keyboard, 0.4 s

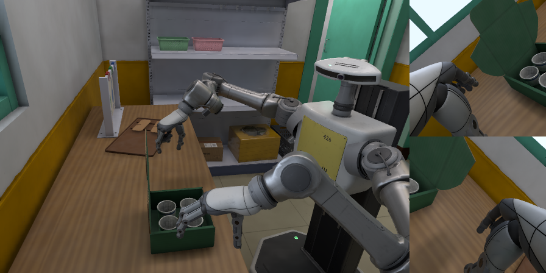R -113 484 914, -5 100 0, -89 -5 -45, 39, tips 12 12 134, 17 89 135, 7 47 80, -11 44 71. L 31 442 453, -21 98 2, 97 21 -12, 104, tips 9 10 133, 25 -112 135, 6 -113 135, -11 -113 131. Base. Camera 619, 2 43 90, 100 -4 0

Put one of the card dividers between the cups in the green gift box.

R> a37 f9 w91 k1 e8 l1
